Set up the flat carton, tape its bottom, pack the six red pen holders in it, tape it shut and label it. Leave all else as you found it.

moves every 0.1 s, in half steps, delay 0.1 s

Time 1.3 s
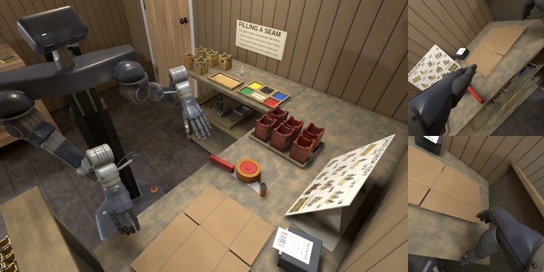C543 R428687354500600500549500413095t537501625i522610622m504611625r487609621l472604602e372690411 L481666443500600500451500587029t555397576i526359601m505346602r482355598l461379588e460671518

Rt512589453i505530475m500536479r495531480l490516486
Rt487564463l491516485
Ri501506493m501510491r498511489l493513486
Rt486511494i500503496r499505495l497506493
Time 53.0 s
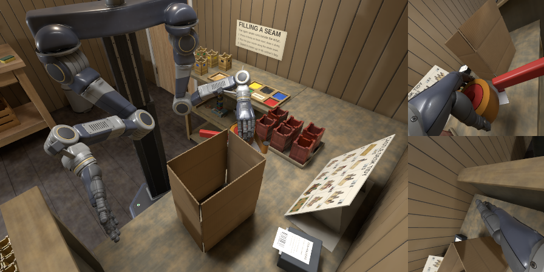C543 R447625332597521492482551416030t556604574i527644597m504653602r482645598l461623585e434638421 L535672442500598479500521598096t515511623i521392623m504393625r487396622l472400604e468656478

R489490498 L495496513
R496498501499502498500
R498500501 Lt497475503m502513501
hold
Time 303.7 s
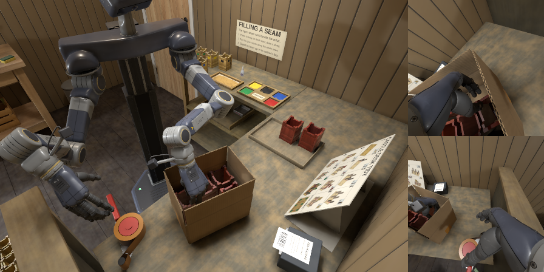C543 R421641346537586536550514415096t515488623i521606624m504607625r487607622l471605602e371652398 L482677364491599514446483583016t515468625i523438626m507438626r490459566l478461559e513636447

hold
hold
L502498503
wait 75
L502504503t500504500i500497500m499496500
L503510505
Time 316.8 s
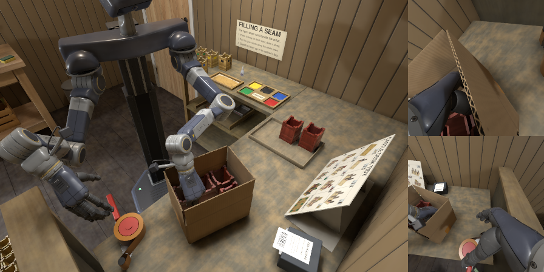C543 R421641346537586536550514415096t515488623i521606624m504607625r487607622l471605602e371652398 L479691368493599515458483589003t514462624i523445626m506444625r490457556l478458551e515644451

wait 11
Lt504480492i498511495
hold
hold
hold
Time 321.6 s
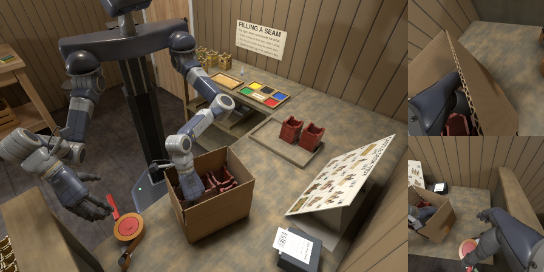C543 R421641346537586536550514415096t515488623i521606624m504607625r487607622l471605602e371652398 L479690368493599515458483589008t515465624i524442625m506441625r490457556l478458551e515644451

Lm500498500r500501504l500501503
Lr500502507l500502504
Lm500500501l501502505
Lr500500504l501501503
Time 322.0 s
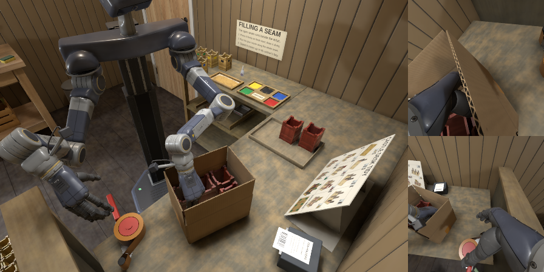C543 R421641346537586536550514415096t515488623i521606624m504607625r487607622l471605602e371652398 L479690368493599515458483589015t515468624i524438626m506438625r490459561l478459554e515644451

Lm500499500r500500502l500500503
Lr500500502l500500502
hold
Lr500500502l501500501
Lr500501501l501500501
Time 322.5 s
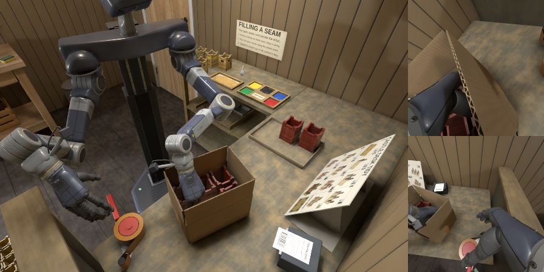C543 R421641346537586536550514415096t515488623i521606624m504607625r487607622l471605602e371652398 L479690368493599515458483589016t515468624i524438626m506437625r490459565l479460559e515644451

L502496503r500501501
L502490503
L500482503
L500472503
L500460503
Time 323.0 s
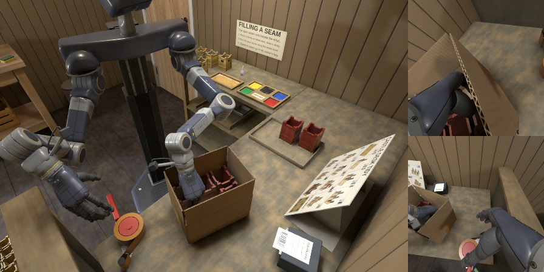C543 R421641346537586536550514415096t515488623i521606624m504607625r487607622l471605602e371652398 L479687368493599515458483589016t515468624i524438626m506437625r490460566l479460559e515642451

L502442503
L504422502e506460488
L511408502e508450487
L517398503e506448488
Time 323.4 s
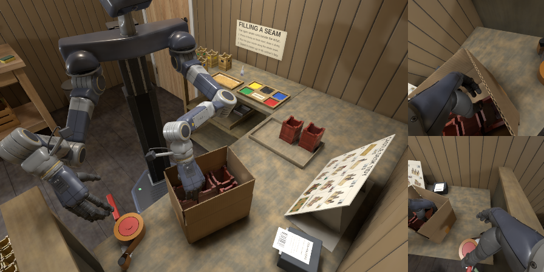C543 R421641346537586536550514415096t515488623i521606624m504607625r487607622l471605602e371652398 L480671368493599515458483589016t515468624i524438626m506437625r490460566l479460559e516634448

L525400507e510450493
L535408515499500498500e518454502
L548430530
L562454547496498498500
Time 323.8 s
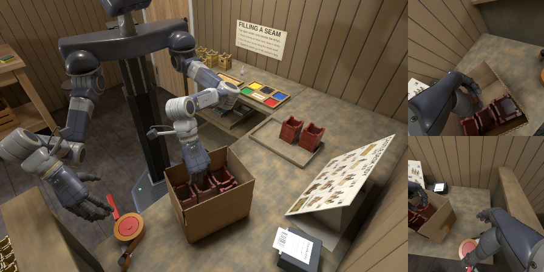C543 R421641346537586536550514415096t515488623i521606624m504607625r487607622l471605602e371652398 L487652371494599514458484589016t515468624i524438626m506437625r490460566l479460559e521625449

L574476563496496498500
L579490574496494498500
L582498579495494496500e561524577
L583500581495496496500e558518584
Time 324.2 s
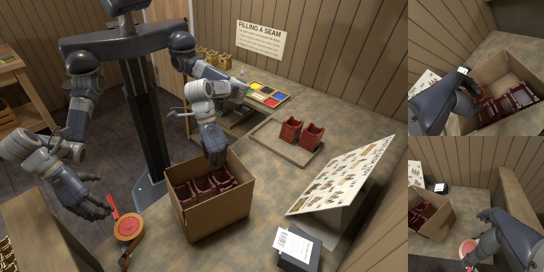C543 R421641346537586536550514415096t515488623i521606624m504607625r487607622l471605602e371652398 L504649386495599510454489588016t515468624i524438626m506437625r490460566l479460559e534629464

L581500580496496498500
L579502579496494498500
L581504578495494496500
L582506579495494496500e525526595
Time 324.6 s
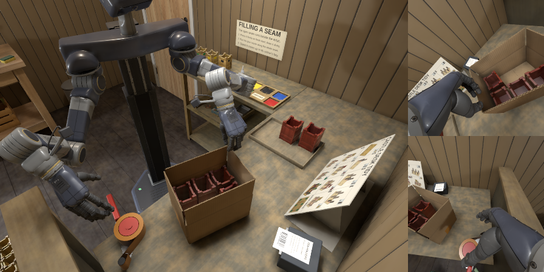C543 R421641346537586536550514415096t515488623i521606624m504607625r487607622l471605602e371652398 L522649403497600505450494587016t515468624i524438626m506437625r490460566l479460559e543636484

L581510580495496496500e517524598
L581510580495496496500e507530597
L581510578495494496500e498532594
L581512578495494496500e490530590
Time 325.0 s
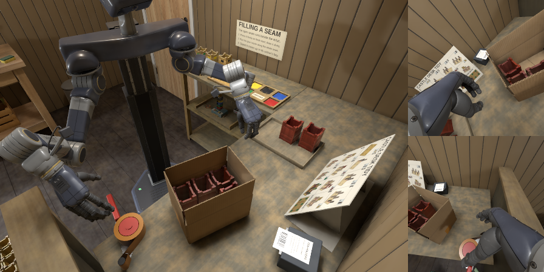C543 R421641346537586536550514415096t515488623i521606624m504607625r487607622l471605602e371651398 L540652421500600501447499585016t515468624i524438626m506437625r490460566l479460559e545642506

L579512579495496496500e481532589
L579510579495496496500e476530580
L579510579495494496500e473526573
L579512579495494496500e469524568
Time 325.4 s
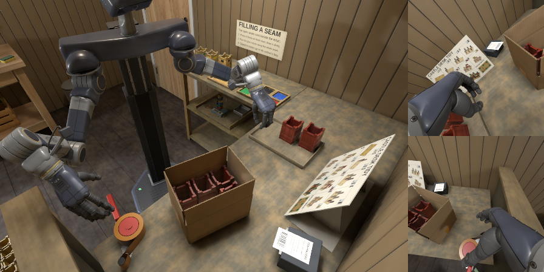C543 R421641346537586536550514415096t515488623i521606624m504607625r487607622l471605602e371652398 L558654438503600497444504583016t515468624i524438626m506437625r490460566l479460559e539649525

L579512579495494496500
L579510579495494496500
L579510579495494496500
L579512579495496496500e475510537
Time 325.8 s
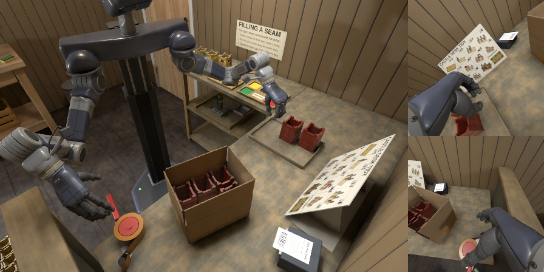C543 R421641346537586536550514415096t515488623i521606624m504607625r487607622l471605602e371651398 L576657455505600493440509580016t515468624i524438626m506437625r490460566l479460559e532654536

L581510578495496496500e480504534
L578510577495494496500e484502526
L574510575495494496500e487500519
L570510568495496496500e493498515
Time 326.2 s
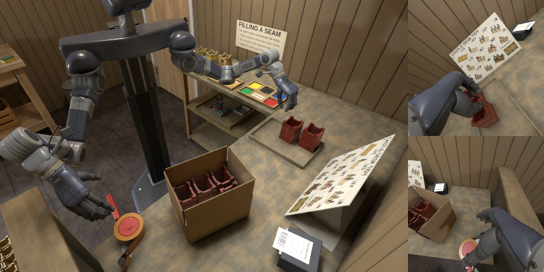C543 R421641346537586536550514415096t515488623i521606624m504607625r487607622l471605602e371651398 L594660472508599489438513577016t515468624i524438626m506437625r490460566l479460559e528655543

L557506558497496495500e497496510
L541504542498496497500e499496506
L522502524
L507500510
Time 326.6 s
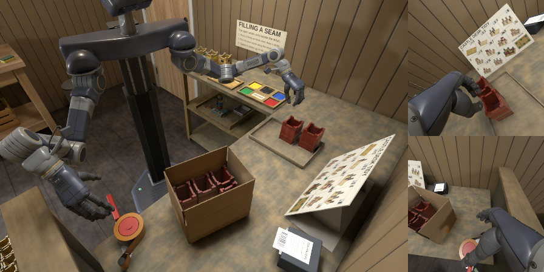C543 R422641346537586536550514415096t515488623i521606624m504607625r487607622l471605602e371651398 L603661481510599487437516576016t515468624i524438626m506437625r490460566l479460559e527654544

hold
hold
hold
hold
hold
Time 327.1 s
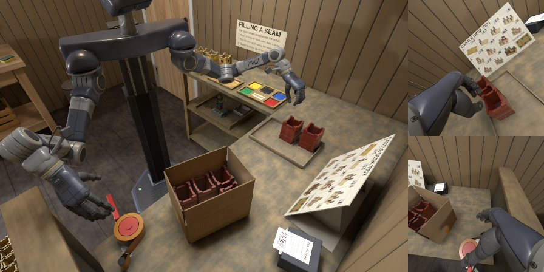C543 R422641346537586536550514415096t515488623i521606624m504607625r487607622l471605602e371651398 L604661481510599488436516576016t515468624i524438626m506437625r490460566l479460559e527654544

L494498499
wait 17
L498498501
hold
hold
hold
hold
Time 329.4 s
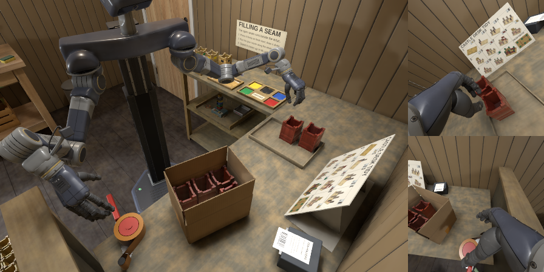C543 R421641346537586536550514415096t515488623i521606624m504607625r487607622l471605602e371651398 L603661481510599488436516576016t515468624i524438626m506437625r490460566l479460559e527654544

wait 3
L498512501
L497532502
L497552502499498498500e477542482
L496566501e472552473
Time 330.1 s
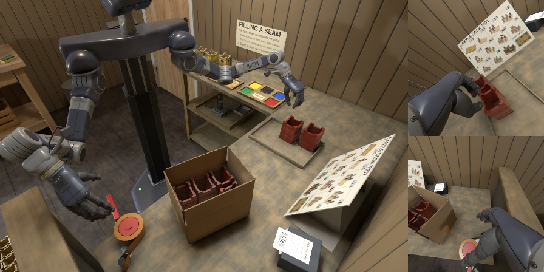C543 R421641346537586536550514415096t515488623i521606624m504607625r487607622l471605602e371651398 L603668481510599487436516575016t515468624i524438626m506437625r490460566l479460559e525659542

L496572501500498500500e470548475
L497570502e472544471
L498558501e477534474
L498546501
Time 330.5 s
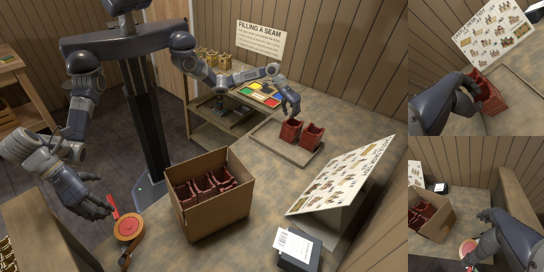C543 R421641346537586536550514415096t515488623i521606624m504607625r487607622l471605602e371651398 L603683481510599487435516575016t515468624i524438626m506437625r490460566l479460559e519668537

L497536502
L497530502
L498522501
L498514501
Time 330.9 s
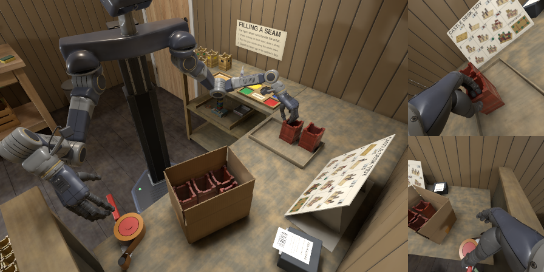C543 R421641346537586536550514415096t515488623i521606624m504607625r487607622l471605602e371651398 L603690481510599487435516575016t515468624i524438626m506437625r490460566l479460559e516671535

hold
hold
L498498501
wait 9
Lt500495500i500506500m500504500
hold
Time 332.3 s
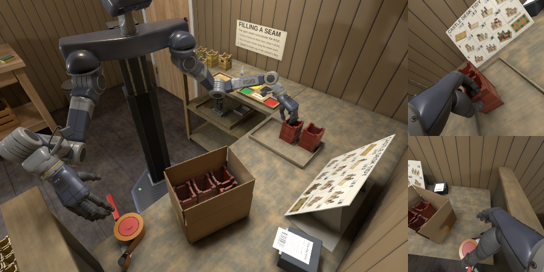C543 R421641346537586536550514415096t515488623i521606624m504607625r487607622l471605602e371651398 L603691481510599487435516575015t515468624i524438626m506438625r490460566l479460559e516671535

Li500506500m500504500
Lt500495500i500506500m500504500
Lt500501500i500506500m500504500
Li499501499m500504500
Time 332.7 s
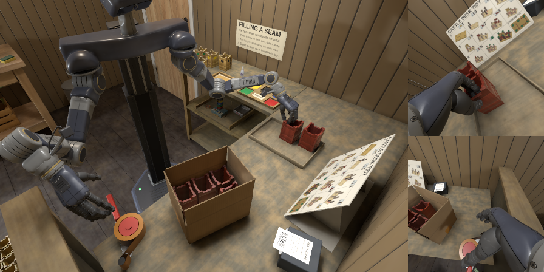C543 R421641346537586536550514415096t515488623i521606624m504607625r487607622l471605602e371651398 L603691481511599487435516575006t515464625i525444627m506443625r490460566l479460559e516671535

Lm500505500
Lm500505500
Lt501492498i499505499m500502499
Lt502484495i499509498m500504496r500500498l500500498
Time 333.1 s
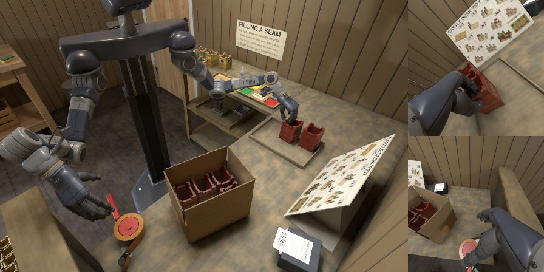C543 R421641346537586536550514415096t515488623i521606624m504607625r487607622l471605602e371651398 L603691481511599487435516575006t515466625i523445625m506446626r490460566l479460559e516671535

Lt503477491i498512496m500508494r500500497
Ll501500497
Li497512495m499509495r500500497
Lr500500497l501499498
Lt502480492l500500498
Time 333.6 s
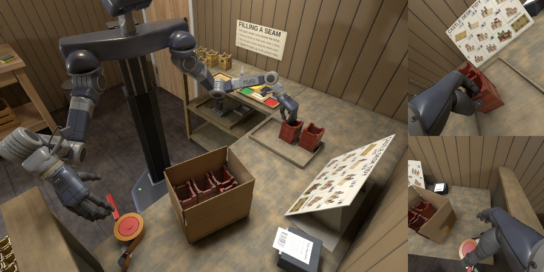C543 R421641346537586536550514415096t515488623i521606624m504607625r487607622l471605602e371651398 L603691481510599487435516575002t515463624i524447626m506445625r490460561l479460555e516671535

Lr500500497l500500498
hold
Lr500499497l500499498
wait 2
L498496501r499499498l500499498
L498488501
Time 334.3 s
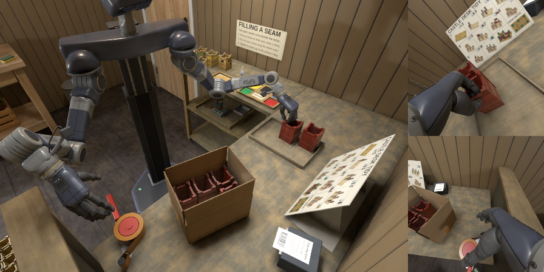C543 R421641346537586536550514415096t515488623i521606624m504607625r487607622l471605602e371651398 L603691481510599487435516575002t515463624i524447626m506445625r490459558l479459552e516671535

L498478501
L498460501t503480492r500498499
L498438501
L498416501e532468514
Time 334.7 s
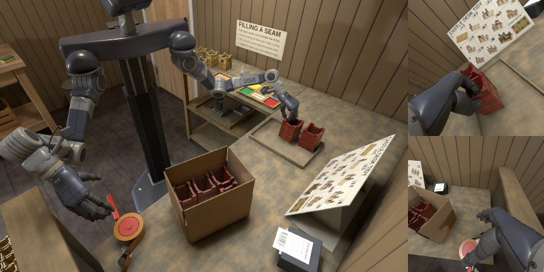C543 R422641346537586536550514415096t515488623i521606624m504607625r487607622l471605602e371651398 L603685481510599488435516575002t514463624i524447625m506445625r490458556l478458551e518668536

L496402501e538458515
L490396497e540454511
L482400485e538456505
L467414470500502500500e530466498
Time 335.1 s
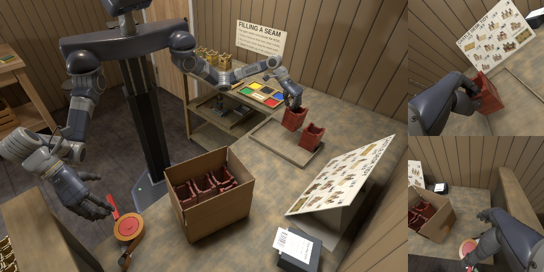C543 R422641346537586536550514415096t515488623i521606624m504607625r487607622l471605602e371651398 L602664480511599488435516575002t514463624i524447625m506445625r490457556l478458551e527659539

L449430455500504500500e523476494
L434446441500506500500t504480493i496513495e518486487
L426456432500506500500e516492481
L420460427498506501500e519490475
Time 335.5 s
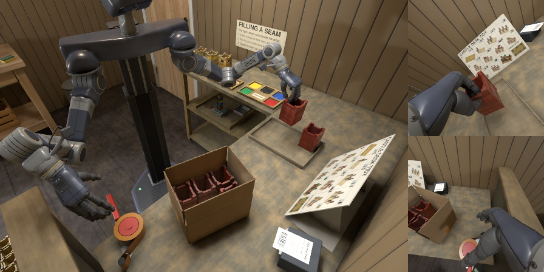C543 R422641346537586536550514415096t515488623i521606624m504607625r487607622l471605602e371651398 L591650469510599488438516577003t514463624i523447626m506445625r490457556l478458551e531655536

L420462427498506501500e524486471
L420462427500506500500e528482466
L420462427500506500500e530476459
L418462425500506500500e533470453
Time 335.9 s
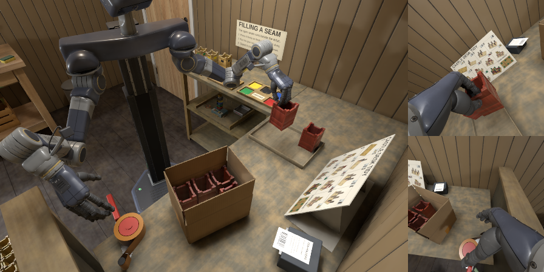C543 R421641346537586536550514415096t515488623i521606624m504607625r487607622l471605602e371651398 L574642452510599487441516579003t514463624i523447626m506445625r490457556l478458551e537651529

L420462427500506500500e535466449
L418462428498506501500e532462438
L418462428498508501500e530460431
L420462427500508500500e527454423
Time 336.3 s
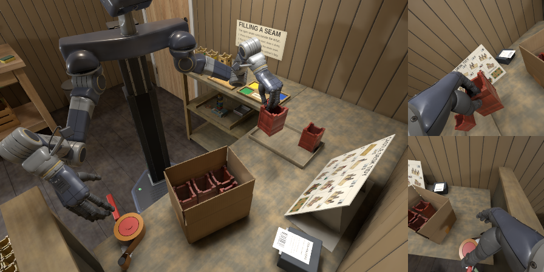C543 R421641346537586536550514415096t515488623i521606624m504607625r487607622l471605602e371651398 L556635435509599486445516582003t514463624i523447626m506445625r490457556l478458551e544643516

L418466425500506500500e520454417
L418472425497506500500e511458414
L418480425497506500500e502462413
L416488425500506500500e495466409
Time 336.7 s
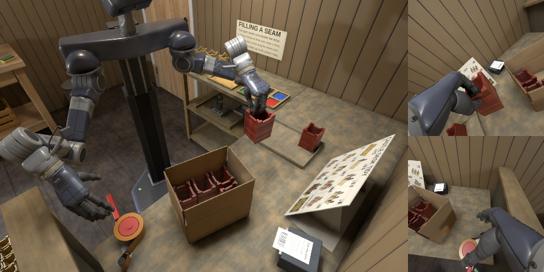C543 R421641346537586536550514415096t515488623i521606624m504607625r487607622l471605602e371652398 L539628418508599486449517584003t514463624i523447626m506445625r490457556l478458551e547633498

L416494425500506500500e487468412
L416496425498508501500e479472414
L417496424497508500500e472474415
L416498425499506498500e464476413
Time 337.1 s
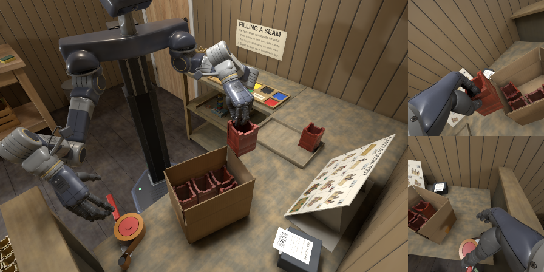C543 R421641346537586536550514415096t515488623i521606624m504607625r487607622l471605602e371652398 L520627401507599486453516587003t514463624i523447626m506445625r490457556l478458551e543627478

L417498426500506500500e460476418
L422498430498506501500i498514494m499509496e460476428
L433498439497506500500e460480440
L450496457e466488455
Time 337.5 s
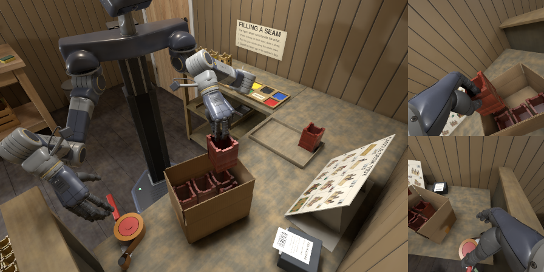C543 R421642346537586536550514415096t515488623i521606624m504607625r487607622l471605602e371652398 L503627384507599485457516589003t514463624i524447626m506445625r490457556l478458551e534621462

L467496474498502501500
L485498489498502501500
hold
hold
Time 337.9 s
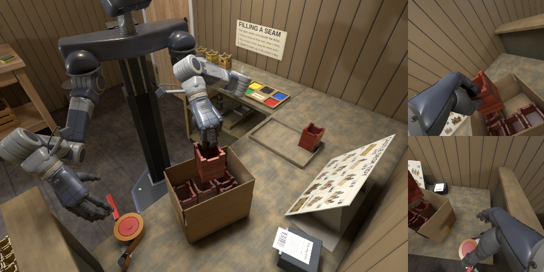C543 R421641346537586536550514415096t515488623i521606624m504607625r487607622l471605602e371652398 L497627378506599485459516590003t514464624i525448626m505445625r490457556l478458551e531620458

hold
hold
hold
L502498506
hold
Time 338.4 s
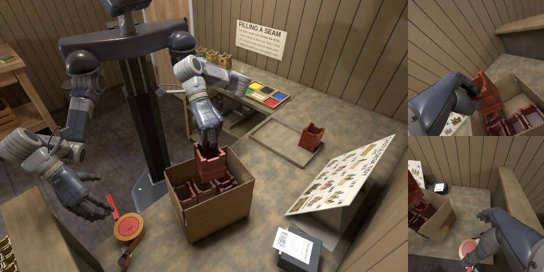C543 R421641346537586536550514415096t515488623i521606624m504607625r487607622l471605602e371652398 L497627378506599485459517590003t514464624i525448626m505445625r490457556l478458551e531621458

hold
hold
hold
Lt505480493i496514493
